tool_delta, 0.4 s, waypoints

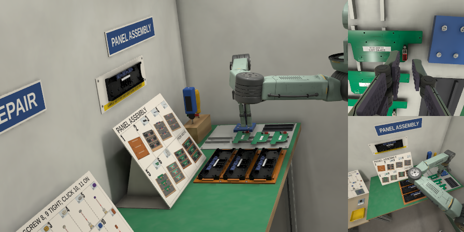R 219 634 2080, 0 100 0, 27 0 96, 18. Base. Camera 694, -3 27 96, 99 13 0

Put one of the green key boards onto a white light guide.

R502497529500500500500 B500500500
